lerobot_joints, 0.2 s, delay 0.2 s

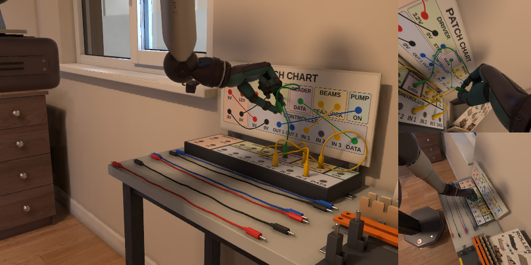R joints 25 59 15 113 17 -72 -44, 596 -182 184, 42 -58 -70, 83 -5 55, 1, tips 17 35 125, 16 57 126, 7 44 65, -10 42 58, -21 41 53. Torso joints 777. Base. Camera -98 -701 332, 64 73 -25, 75 -66 1
{"j1.pos": 24.9, "j2.pos": 59.4, "j3.pos": 15.1, "j4.pos": 112.7, "j5.pos": 16.6, "j6.pos": -72.0, "j7.pos": -43.6, "grip.pos": 1, "thumb_x.pos": 16.8, "thumb_y.pos": 34.5, "thumb_z.pos": 124.5, "index_x.pos": 16.0, "index_y.pos": 57.3, "index_z.pos": 125.6, "middle_x.pos": 6.7, "middle_y.pos": 44.2, "middle_z.pos": 65.4, "ring_x.pos": -10.2, "ring_y.pos": 42.4, "ring_z.pos": 57.9, "little_x.pos": -21.3, "little_y.pos": 40.9, "little_z.pos": 52.9, "t1.pos": 776.7, "forward.pos": 0.0, "left.pos": 0.0, "turn_left.pos": 0.0}

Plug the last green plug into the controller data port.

{"j1.pos": 24.2, "j2.pos": 56.1, "j3.pos": 8.4, "j4.pos": 107.3, "j5.pos": 19.5, "j6.pos": -57.8, "j7.pos": -60.0, "grip.pos": 0, "thumb_x.pos": 17.7, "thumb_y.pos": 40.5, "thumb_z.pos": 122.9, "index_x.pos": 17.0, "index_y.pos": 51.4, "index_z.pos": 123.8, "middle_x.pos": 6.7, "middle_y.pos": 44.3, "middle_z.pos": 66.2, "ring_x.pos": -10.3, "ring_y.pos": 42.0, "ring_z.pos": 58.2, "little_x.pos": -21.3, "little_y.pos": 40.8, "little_z.pos": 52.5, "t1.pos": 776.4, "forward.pos": 0.0, "left.pos": 0.0, "turn_left.pos": 0.0}
